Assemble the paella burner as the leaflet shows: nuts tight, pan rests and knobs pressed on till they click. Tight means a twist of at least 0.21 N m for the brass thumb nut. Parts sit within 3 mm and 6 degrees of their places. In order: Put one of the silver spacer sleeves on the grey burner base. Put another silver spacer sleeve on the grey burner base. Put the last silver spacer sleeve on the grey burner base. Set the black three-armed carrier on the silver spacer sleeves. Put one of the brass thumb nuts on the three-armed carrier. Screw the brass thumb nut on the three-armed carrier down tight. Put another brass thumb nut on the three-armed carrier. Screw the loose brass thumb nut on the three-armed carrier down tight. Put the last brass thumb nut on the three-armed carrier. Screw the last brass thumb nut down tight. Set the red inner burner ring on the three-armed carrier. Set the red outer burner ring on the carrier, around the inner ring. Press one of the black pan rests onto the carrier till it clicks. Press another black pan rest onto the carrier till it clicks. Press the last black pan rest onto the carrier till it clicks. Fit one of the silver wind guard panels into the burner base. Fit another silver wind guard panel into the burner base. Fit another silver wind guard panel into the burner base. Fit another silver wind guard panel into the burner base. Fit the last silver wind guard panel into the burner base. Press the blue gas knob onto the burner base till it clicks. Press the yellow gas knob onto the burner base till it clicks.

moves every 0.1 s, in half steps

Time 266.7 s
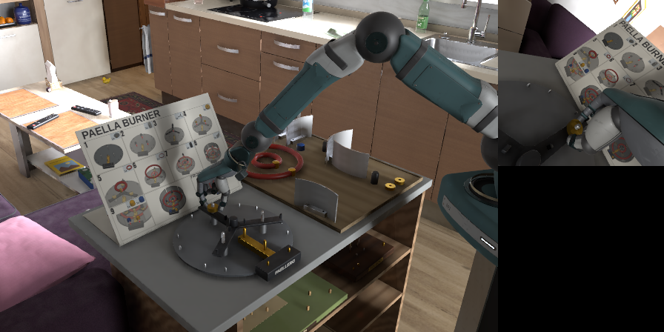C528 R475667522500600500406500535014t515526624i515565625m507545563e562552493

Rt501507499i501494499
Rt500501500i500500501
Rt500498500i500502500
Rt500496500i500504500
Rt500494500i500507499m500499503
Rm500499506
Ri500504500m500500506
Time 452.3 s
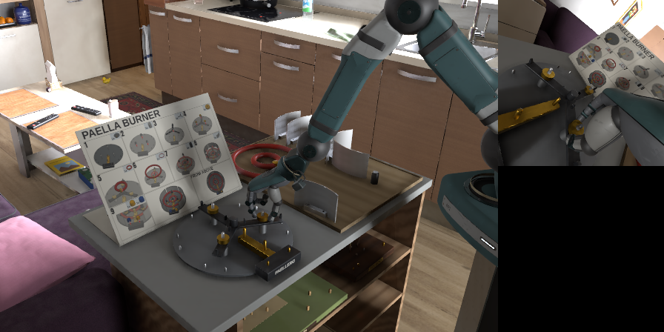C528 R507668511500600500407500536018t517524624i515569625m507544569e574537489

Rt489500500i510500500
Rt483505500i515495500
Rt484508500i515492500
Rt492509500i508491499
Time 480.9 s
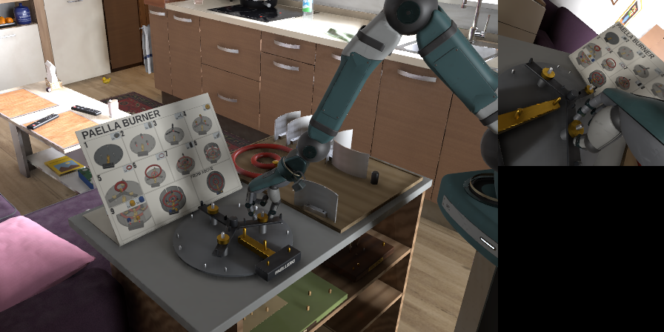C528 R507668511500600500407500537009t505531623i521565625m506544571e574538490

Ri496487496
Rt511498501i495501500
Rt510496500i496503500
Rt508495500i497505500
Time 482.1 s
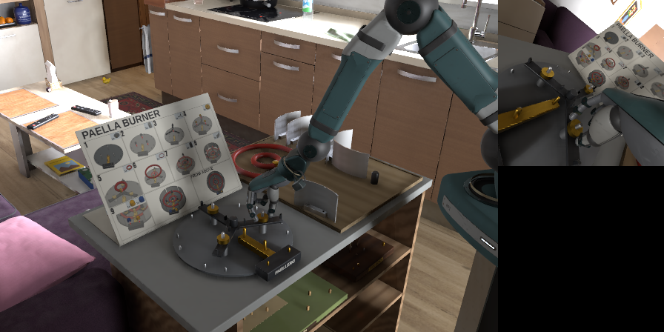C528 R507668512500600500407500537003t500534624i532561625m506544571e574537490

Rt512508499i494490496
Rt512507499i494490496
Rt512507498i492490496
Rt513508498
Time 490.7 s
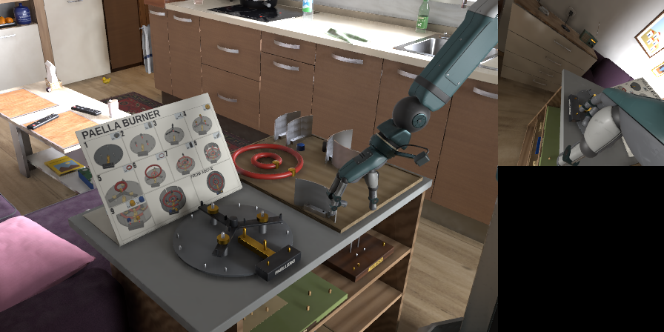C528 R556643482500600500401500483066t515498625i520596627m505563615e641525501

Rm501536511
Rm501520500
hold
hold
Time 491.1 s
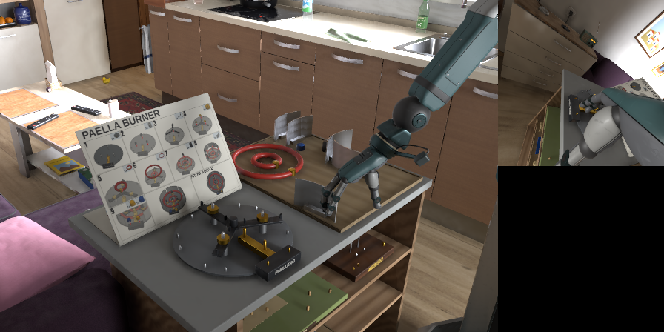C528 R556643482500600500401500483096t515488623i523605624m506605625e641525501

R493500524500506500500t500501500i500499500m500501500
R486500553500512500500t501500500i500497501
R480500577500518500500t500502501i500498501m500497500
R476500591500520500500t500505501i500496501m500495500
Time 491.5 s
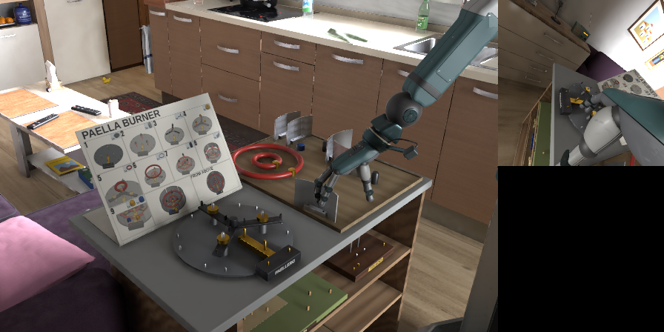C528 R553643493500600499400500493096t515489623i523603625m506604625e640525503

R473500603500522500500m500495500
R471500611500522500500t500506502m500500501
R471500615500524500500t500504501i500496500m500495500
R471500615500522500500t500503500
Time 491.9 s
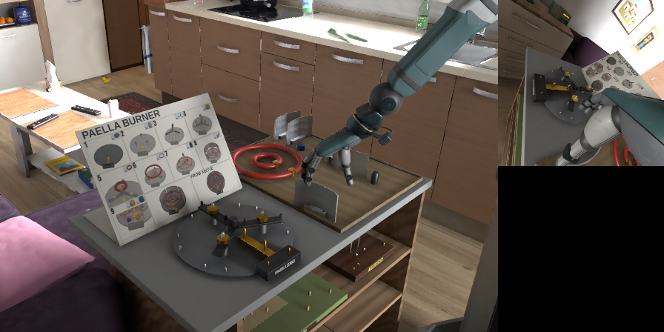C528 R547643515500600499400501510088t515495625i523598626m506599626e637527510

R471498615502522500500i501496500m500496500
R473498615502520502500t500507500i501497500m500495500
R473500615502520502500t500507499i500496500m500495500
R471500615500520500500t500507499i500491500m500490500
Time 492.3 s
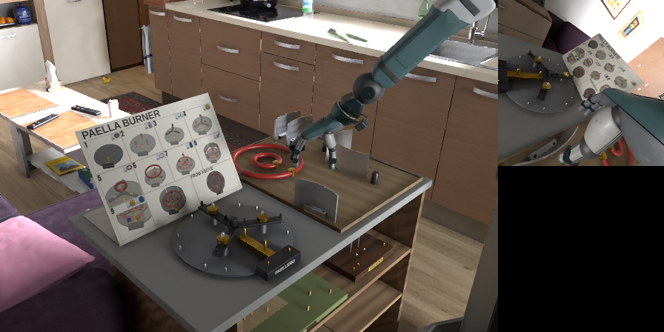C528 R541643538500600500403500524075t515503625i524593626m506593625e633530518

R471500615500520500500t500507499i500491500m500495500
R473500615502518500500t500508500i500493500m500491500
R473500613502518502500t500504500m500495500
R473500613502518502500t500504500i500496500m500495500
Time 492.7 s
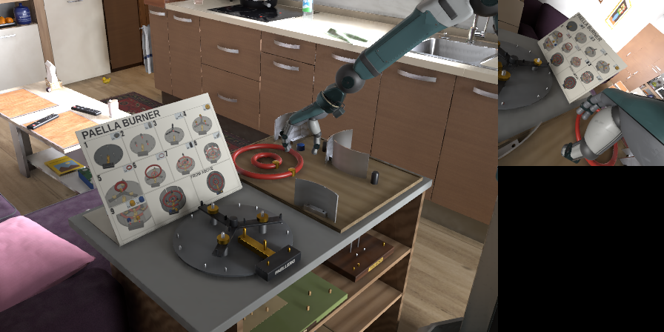C528 R534643561500600499407500537059t515510625i524584626m506584625e628536527

R473500613502516500500t500503500i500496500m500495500
R473500613502514500500t500509500i500491500m500495500
R473500613502514502500t500504500i500495500m500495500
R473500611500514502500t500504500i500495500m500495500
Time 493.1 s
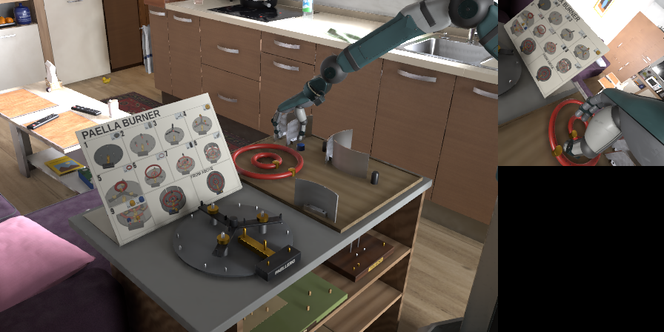C528 R529643584500600500412500547046t515516625i524577626m506578626e623544537

R475502605500514502500t500503500i500495500m500495500
R477510597500512502500t500504500i500495500m500495500
R482526577502508500500t500504500m500495500
R489542555502504500500t500501500i500498500m500499500
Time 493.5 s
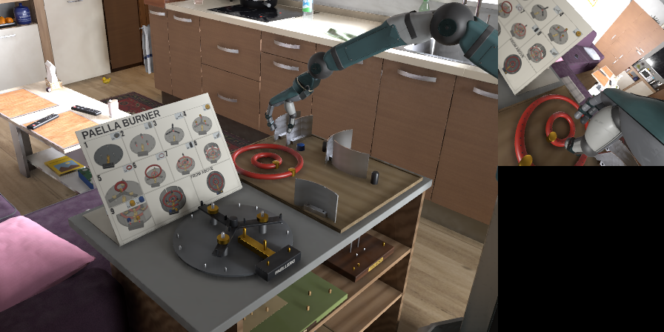C528 R524647602501600500415501553036t515520625i524572626m506572626e619556546

R493548528502502502500t500506499i500496499m500497499
R498544510t500502499i500498499
R500528500t500501500i500501500m500499500
R502510500
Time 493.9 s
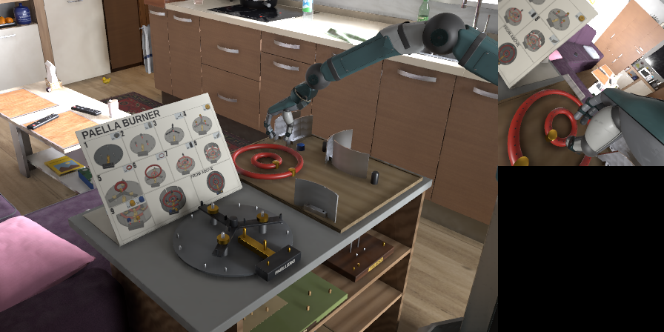C528 R523655604500600500416500554033t515523624i524570625m506570625e616563549

hold
hold
hold
hold
R500526498
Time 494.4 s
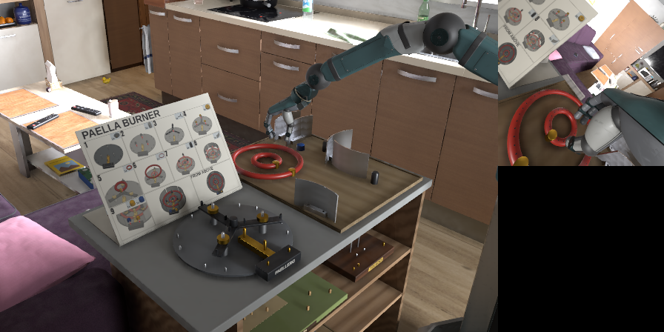C528 R524655604500600500416500554034t515522624i524571626m506571625e616563549

R500552498
R500570498
R498570500498502500500
R500564500
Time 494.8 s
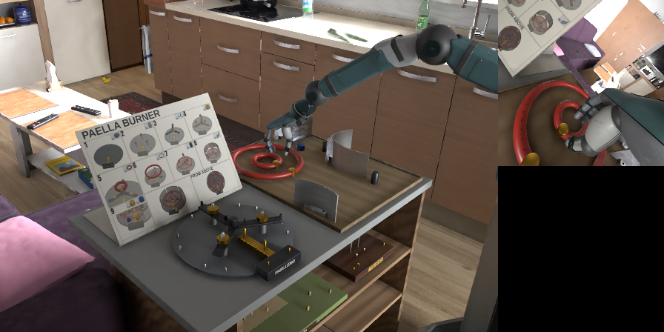C528 R523669604500600499416501555034t515522624i524571626m506571625e614570551

R500556500500500500500
R502544498
R500532500
R500516500
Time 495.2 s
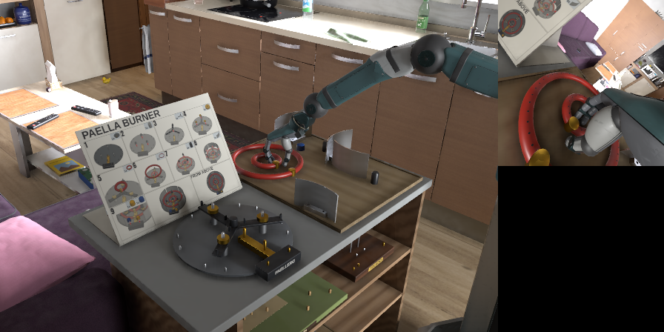C528 R523677604500600500416501554034t515522624i524571626m506571625e612576552

hold
hold
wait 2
R500502500
R500504500
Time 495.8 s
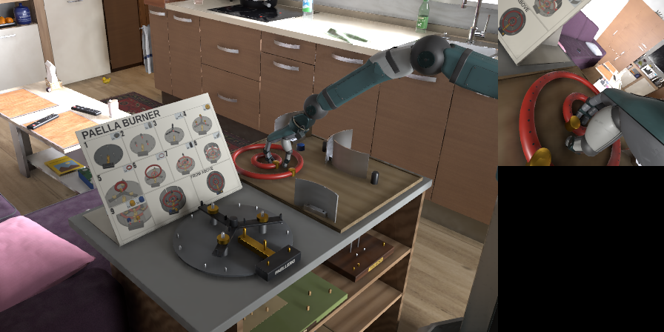C528 R524678604500600500416500554034t515522624i524571626m506571625e612577552

R500504500
R500502500t500505500i500494500m500495500
Ri500495500
Rt500505500i500494500m500495500
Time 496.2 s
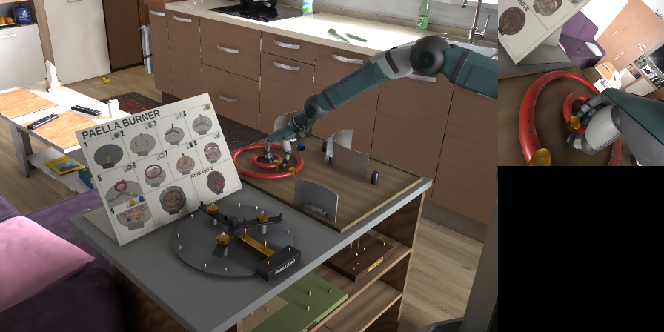C528 R523678604500600500416500554026t515526624i524568626m506566625e612577552

Rt500504500i500493500m500495500
Rt500504500i500493499m500495500
Rt500504500i500492499m500499500
Rt500504500i499492499m500501500
R502504498t500506498i499495498m500496498
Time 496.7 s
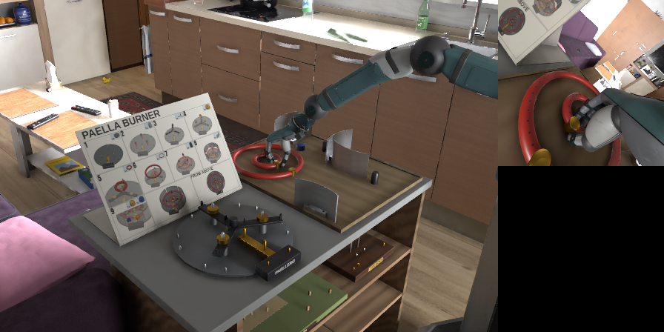C528 R523678604500600500416500554018t515530625i525564626m506564626e612577552

R502506498t502519493i498489496m500489496
Rt503530487i497482493m499484493
R502506500t504533485i497480493m499484493
R502508500i496480492m499484492
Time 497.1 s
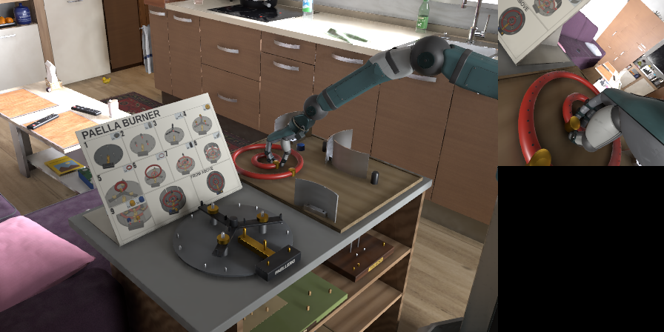C528 R523678604500600500416500554014t515533624i525563626m507561625e612577552

hold
R502506498
hold
hold
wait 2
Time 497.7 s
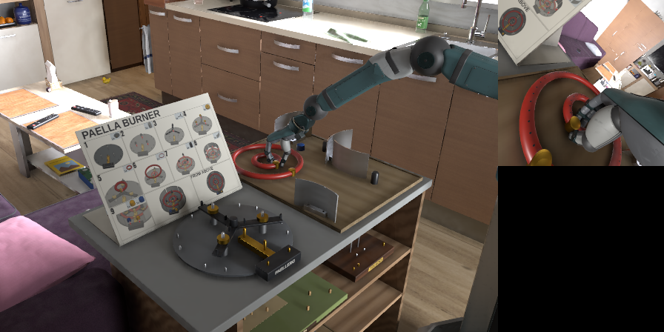C528 R523678604500600500416500554014t515533624i523563625m507561625e612577552

R502490500
R502476500
R500452502
R502434502
